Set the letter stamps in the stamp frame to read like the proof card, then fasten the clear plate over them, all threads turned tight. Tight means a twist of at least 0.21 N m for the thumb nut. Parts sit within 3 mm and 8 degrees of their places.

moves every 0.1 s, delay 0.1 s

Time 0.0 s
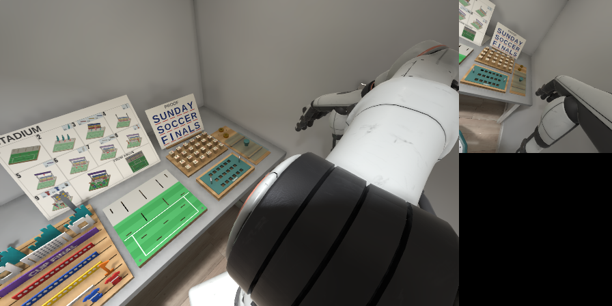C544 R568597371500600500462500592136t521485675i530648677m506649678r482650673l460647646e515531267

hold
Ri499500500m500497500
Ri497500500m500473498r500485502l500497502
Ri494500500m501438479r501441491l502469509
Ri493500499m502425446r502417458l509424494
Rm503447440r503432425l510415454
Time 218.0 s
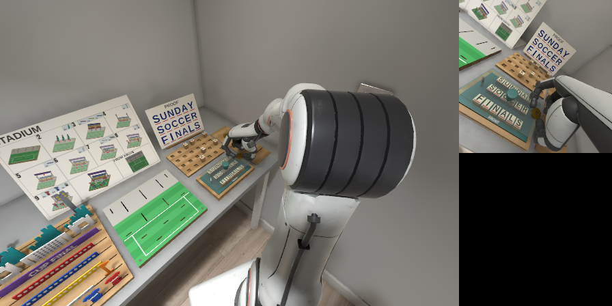C544 R511646401500600499428501570001t509550654i539582656m509563599r486558589l470558579e526531292

Rt506503499i497497499
Rt507502498i496497498
Rt508502498i495498498
Rt509503498i494498498
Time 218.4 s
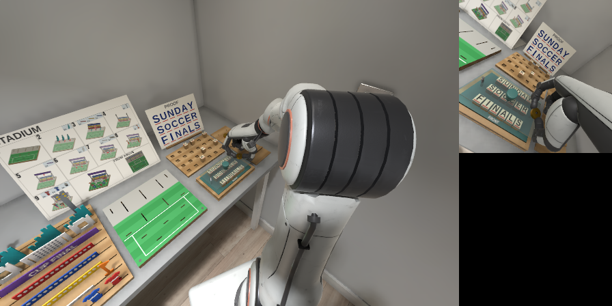C544 R511646401500600499428501570003t512548655i536583656m509563599r486558589l470558579e526531292

Rt509503498i493498498
Rt509504498i494497498
Rt509505498i495496498
hold
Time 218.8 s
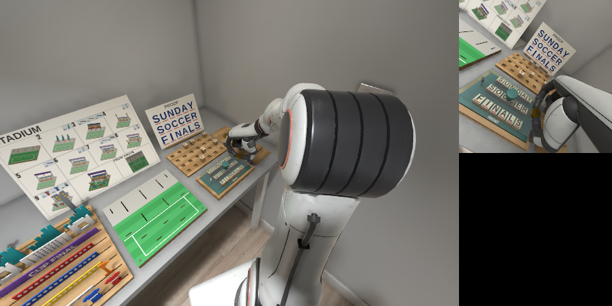C544 R511646401500600499428501570009t520545655i528587657m509563599r486558589l470558579e527531292

Rt503498500i498502500
Rt501495500i499505500
Rt500495500i501505500
Rt495497500i506503500
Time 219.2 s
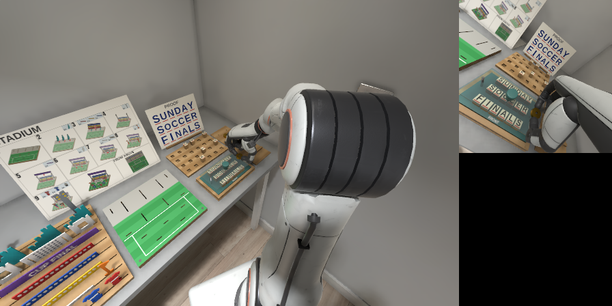C544 R511646401500600499428501570014t524541655i525590657m509563599r486558589l470558579e526531292

Rt488501500i511499500
Rt485505500i513495500
Rt488507500i510493500
Rt496507499i504493499
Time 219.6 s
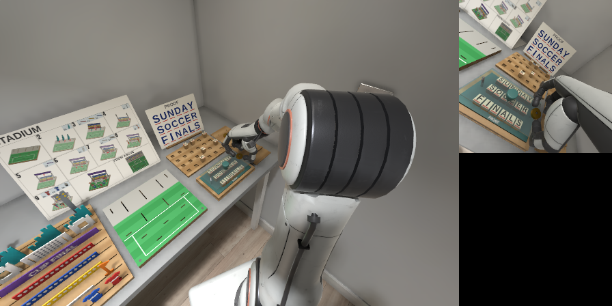C544 R511646401500600499428501570012t510543655i539589657m509563599r486558589l470558579e526531292

Rt502508499i498493499
Rt506508498i495492498
Rt506505499
Rt506504499i497496498
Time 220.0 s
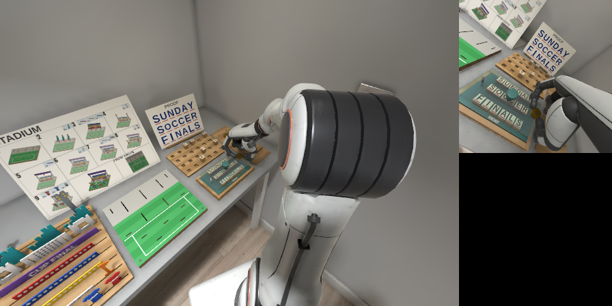C544 R511646401500600499428501570001t510550654i539581656m509563599r486558589l470558579e526531292

Rt506503499i496497498
Rt508502499i495498498
Rt509502498i494498498
Rt510503498i494498498
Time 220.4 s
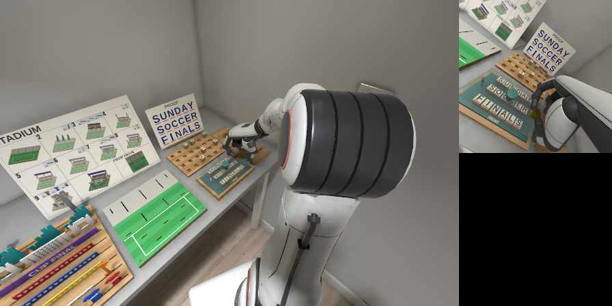C544 R511646401500600499428501570004t513548655i535584657m509563599r486558589l470558579e526531292

R500500499t509504497i494497497
Rt509505497i495496497
Ri496495498
Rt504498500i498501500
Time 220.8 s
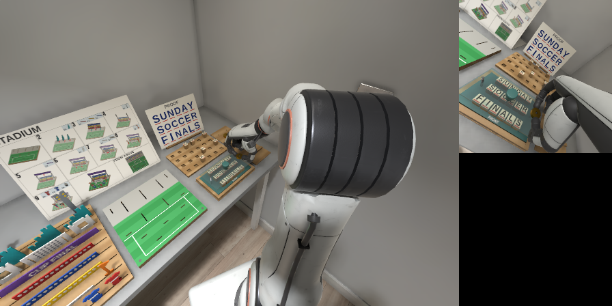C544 R511646401500600499428501570009t522545655i527587656m509563599r486558589l470558579e526531292

Rt502496500i499504500
Rt501495500i500505500
Rt497496500i503503500
Rt491499500i509500500
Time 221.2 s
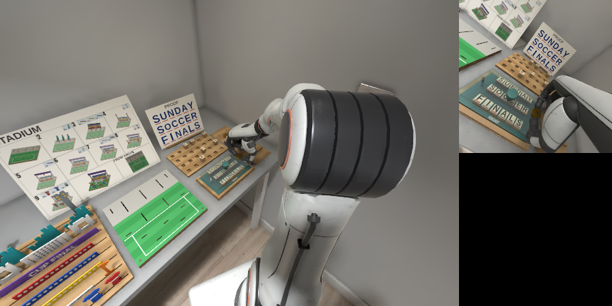C544 R511646401500600499428501570016t524540655i526591656m509563599r486558589l470558579e526531292

Rt486504500i513496500
Rt486507500i512494500
Rt492507500i506494500
Rt500507499i500493499
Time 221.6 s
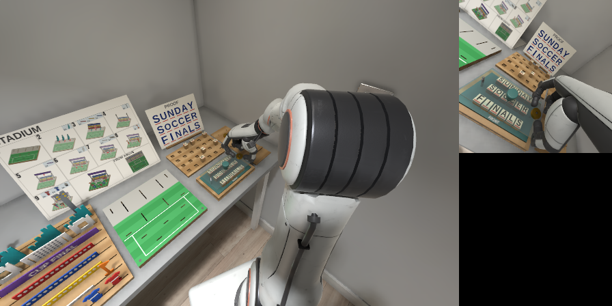C544 R511646401500600499428501570009t508545655i541587657m509563599r486558589l470558579e526531292

Rt505508499i496492498
Rt506508499i496493498
Rt505504499i496496498
Rt506503499i496497498
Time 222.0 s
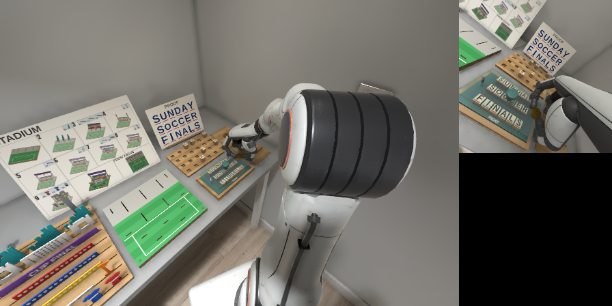C544 R511646401500600499428501570001t510550655i539581656m509563599r486558589l470558579e526531292

Rt507502498i495498498
Rt508502498i495498498
Rt509503498i494498498
Rt509503498i494497498
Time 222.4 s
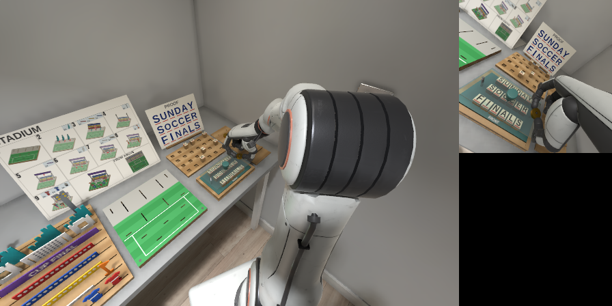C544 R511646401500600499428501570005t514547655i534584657m509563599r486558589l470558579e527531292

Rt509504498i494496498
Rt509505498
Ri498495498
Rt503497500i499503500
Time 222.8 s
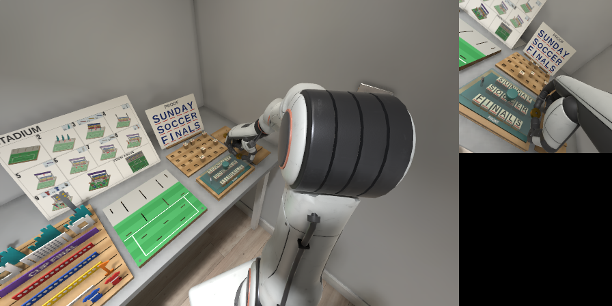C544 R511646401500600499428501570009t523544655i526587657m509563599r486558589l470558579e527531292

Rt501495500i499506500
Rt498495500i501505500
Rt493498500i507502500
Rt487502500i512498500
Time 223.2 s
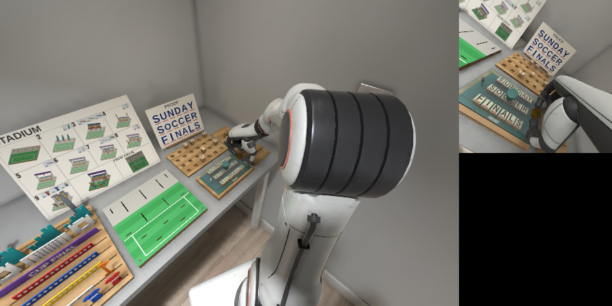C544 R511646401500600499428501570017t523540655i527592657m509563599r486558589l470558579e526531292

Rt485506500i513494500
Rt490507499i509494499
Rt497507499i502493499
Rt504508499i497493498
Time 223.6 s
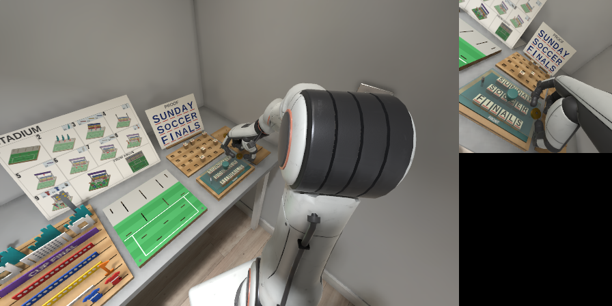C544 R511646401500600499428501570007t507546654i542586656m509563599r486558589l470558579e526531292

Rt506508499i495492498
Rt506505499
Rt506503499i497496499
Rt507503498i496497498
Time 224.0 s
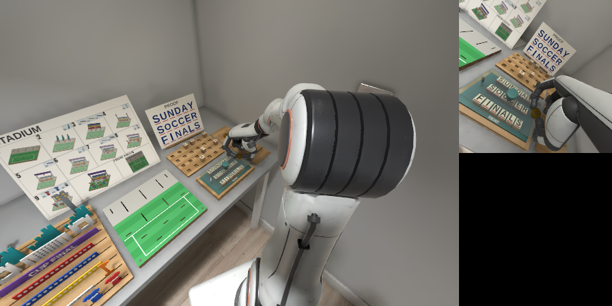C544 R511646401500600499428501570001t510550655i539581656m509563599r486558589l470558579e526531292

Rt508502498i495498498
Rt509502498i494498498
Rt509503498i493498498
Rt509504498i493497498
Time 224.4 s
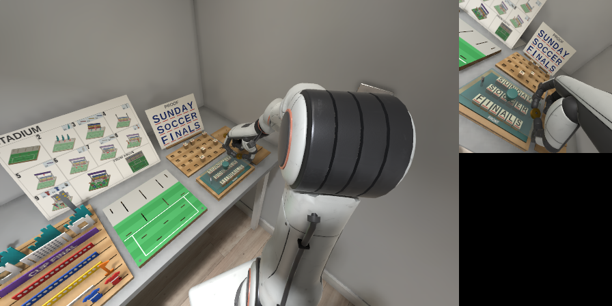C544 R511646401500600499428501570006t516546655i533585656m509563599r486558589l470558579e526531292

Rt509505498i495496498
Ri497495498
Rt503498500i498502500
Rt501495500i499505500
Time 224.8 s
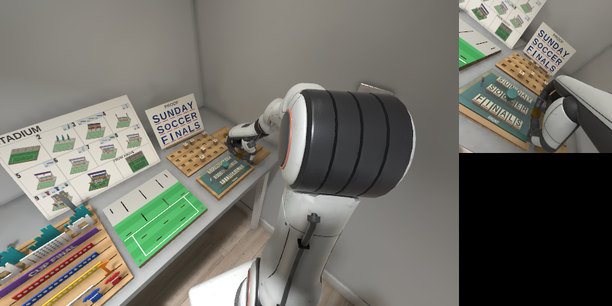C544 R511646401500600499428501570009t523544655i526587656m509563599r486558589l470558579e527531292

Ri500505500
Rt496497500i505503500
Rt490501500i510499500
Rt486504500i514496500
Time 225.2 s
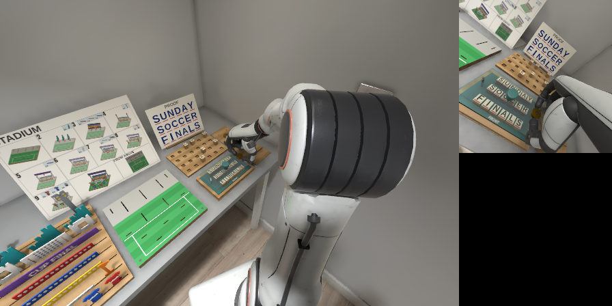C544 R511646401500600499428501570017t521540655i529592657m509563599r486558589l470558579e527531292

Rt487506500i512494500
Rt494507499i505494499
Rt501508499i498493499
Rt506509499i495492498
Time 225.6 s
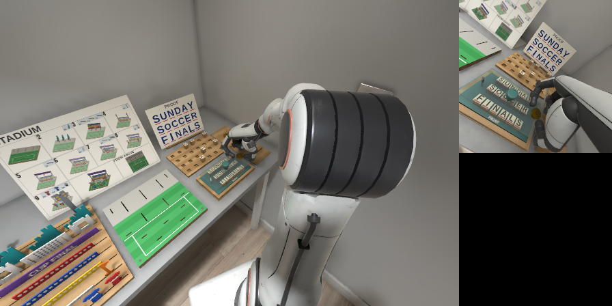C544 R511646401500600499428501570006t507547654i541585656m509563599r486558589l470558579e526531292

Rt506506499
Rt506504499i497496499
Rt506503498i496497498
Rt507502498i495497498
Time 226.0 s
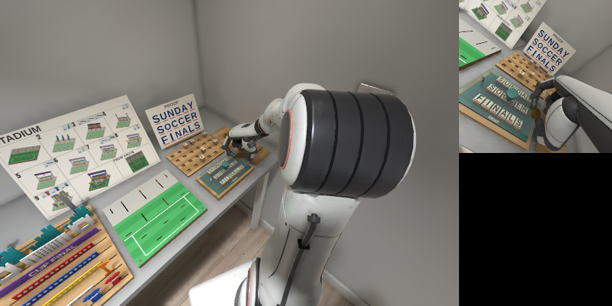C544 R511646401500600499428501570001t511550655i538582656m509563599r486558589l470558579e526531292

Rt508502498i494498497
Rt509503498i494498498
Rt510504498i494497498
Rt510504498i495496498
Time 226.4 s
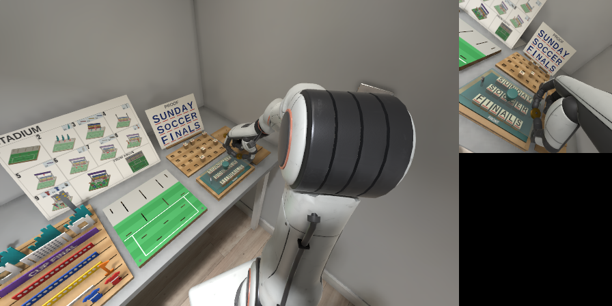C544 R511646401500600499428501570007t517546655i531586656m509563599r486558589l470558579e527531292

Ri496495498
Rt504499500i497501500
Rt502496500i499504500
Rt501495500i500505500
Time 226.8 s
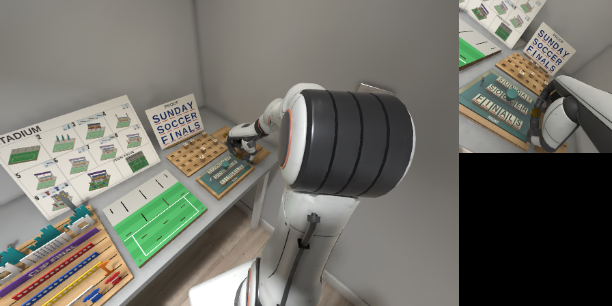C544 R511646401500600499428501570011t524543655i525588657m509563599r486558589l470558579e526531292

Rt497496500i502504500
Rt492499500i508501500
Rt487503500i513497500
Rt486506500i513494500
